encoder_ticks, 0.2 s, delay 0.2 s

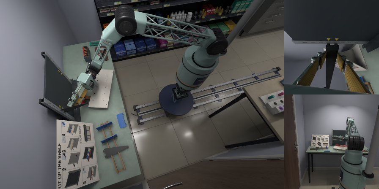R joints 101 69 81 -70 -72 126, 128 -1087 224, 79 -60 -10, 0 16 -99, 50. Torso joints 263. Base. Camera 613 -739 1121, -43 15 -89, 29 96 2
3196,2834,2964,1255,1229,3479,50,263,0,0,2048

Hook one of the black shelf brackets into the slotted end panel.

3195,2839,2950,1253,1232,3488,40,263,0,0,2048
